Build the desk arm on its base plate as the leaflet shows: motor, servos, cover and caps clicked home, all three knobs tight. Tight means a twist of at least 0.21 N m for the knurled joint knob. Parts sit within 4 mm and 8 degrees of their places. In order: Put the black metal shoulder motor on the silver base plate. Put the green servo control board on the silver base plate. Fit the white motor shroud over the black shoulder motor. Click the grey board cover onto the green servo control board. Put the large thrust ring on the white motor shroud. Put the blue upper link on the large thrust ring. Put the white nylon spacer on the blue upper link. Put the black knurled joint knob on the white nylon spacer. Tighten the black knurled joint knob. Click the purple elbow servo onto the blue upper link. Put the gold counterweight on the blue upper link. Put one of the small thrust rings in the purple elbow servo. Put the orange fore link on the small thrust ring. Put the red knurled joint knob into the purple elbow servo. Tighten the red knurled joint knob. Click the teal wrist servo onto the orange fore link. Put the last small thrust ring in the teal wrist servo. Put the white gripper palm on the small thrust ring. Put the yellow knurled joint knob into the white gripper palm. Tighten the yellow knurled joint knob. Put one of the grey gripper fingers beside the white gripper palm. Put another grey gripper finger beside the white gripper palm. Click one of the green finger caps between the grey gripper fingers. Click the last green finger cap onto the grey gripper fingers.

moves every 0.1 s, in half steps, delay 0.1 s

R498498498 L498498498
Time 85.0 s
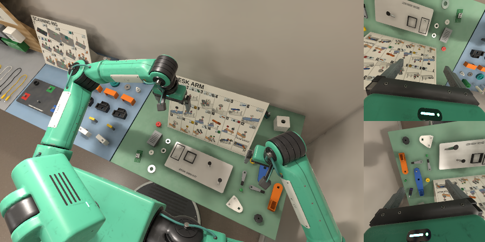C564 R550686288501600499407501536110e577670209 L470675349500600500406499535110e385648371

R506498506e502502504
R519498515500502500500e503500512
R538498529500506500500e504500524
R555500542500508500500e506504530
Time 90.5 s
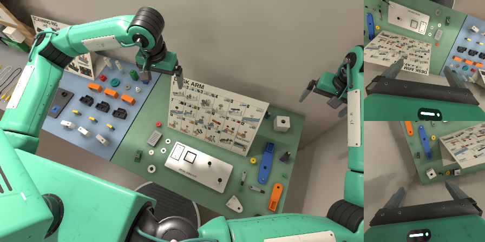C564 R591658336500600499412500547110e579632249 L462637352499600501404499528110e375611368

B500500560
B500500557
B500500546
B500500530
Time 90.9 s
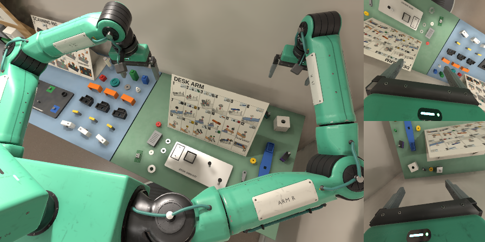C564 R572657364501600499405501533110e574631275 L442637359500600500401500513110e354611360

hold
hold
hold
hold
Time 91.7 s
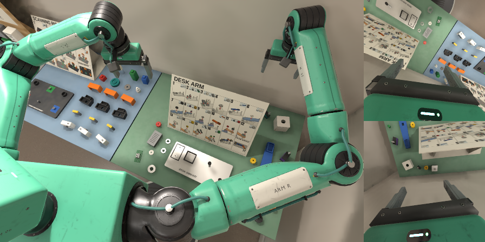C564 R570661365501600499408501539080e574632277 L440637359499600500401499511110e352611359

R502560478496552502500
R500566476492556505500
R498568476491556509500
R496568478489558515500
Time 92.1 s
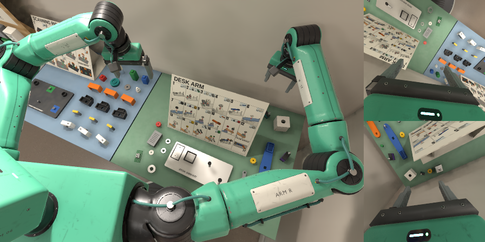C564 R570675361496600494430501571076e575636272 L440637359499600500401499511110e352611359

R496566478487558519500
R497562480487558521500
R495560484488558523500
R491556489490556527500
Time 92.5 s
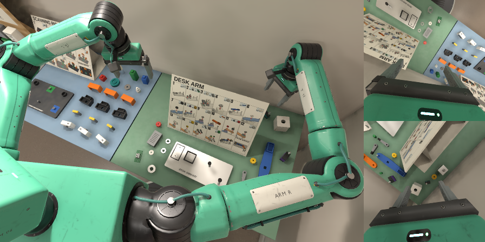C564 R570689357478597491465501594076e575639269 L440637359499600500401499511110e352611359

R492554495494554529500
R490552501498550528500
R488550507498544528500
R487550515500538528500
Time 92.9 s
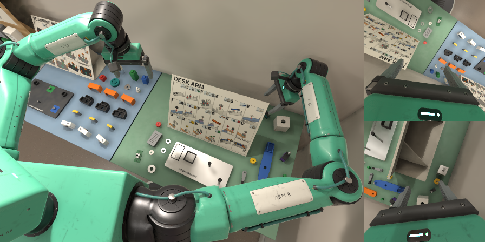C564 R568701357457590499501501600076e575643266 L440637359499600500401499511110e352611359

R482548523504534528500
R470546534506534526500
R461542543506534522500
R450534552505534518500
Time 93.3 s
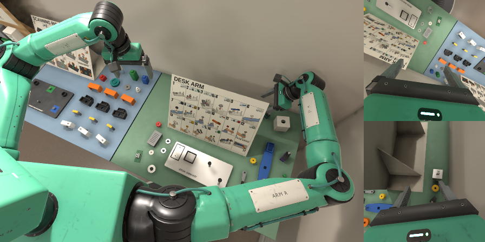C564 R563711365442580514526501597076e574649267 L440637359499600500401499511110e352611359

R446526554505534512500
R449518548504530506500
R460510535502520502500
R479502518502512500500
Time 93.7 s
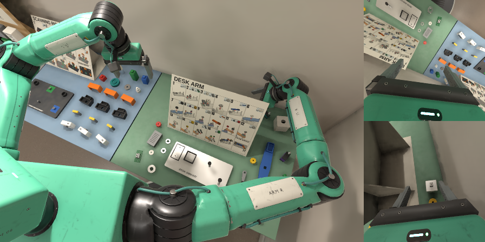C564 R553716375442577528545501589076e572653268 L440637359499600500401499511110e352611359

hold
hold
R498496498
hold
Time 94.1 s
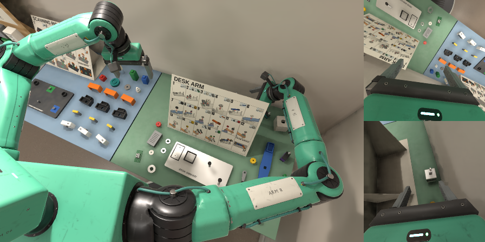C564 R553716375443577530547500588076e572653268 L440637359499600500401499511110e352611359

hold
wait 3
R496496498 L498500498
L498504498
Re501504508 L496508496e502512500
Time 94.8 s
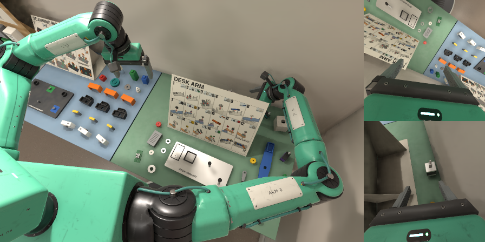C564 R552716376443577530547500588076e572653268 L440638359499600500401499511110e352611359

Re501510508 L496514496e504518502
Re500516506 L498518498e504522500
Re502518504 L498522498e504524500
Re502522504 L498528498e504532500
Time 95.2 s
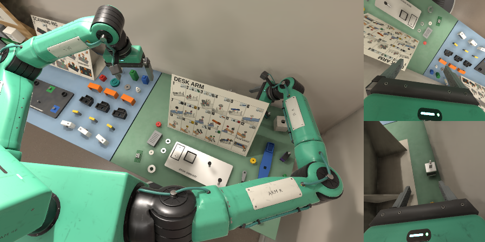C564 R552716376443577530547500588076e573655268 L440641359499600500401499511110e352615359

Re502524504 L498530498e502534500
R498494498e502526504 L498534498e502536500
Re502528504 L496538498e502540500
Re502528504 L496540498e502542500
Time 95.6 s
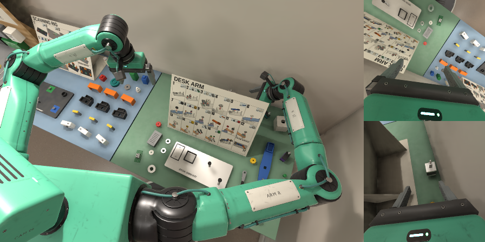C564 R552716376443577530547500588076e574660267 L440649359499600500401499511110e352623359

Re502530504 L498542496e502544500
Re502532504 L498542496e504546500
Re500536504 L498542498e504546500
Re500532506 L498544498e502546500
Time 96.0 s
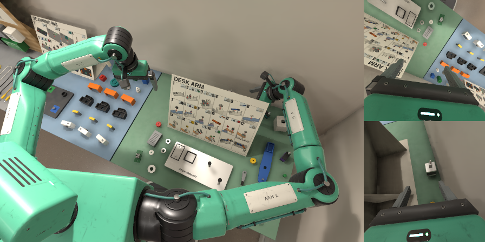C564 R552716376443577530547500588076e575666266 L440658359499600500401499511110e352632359

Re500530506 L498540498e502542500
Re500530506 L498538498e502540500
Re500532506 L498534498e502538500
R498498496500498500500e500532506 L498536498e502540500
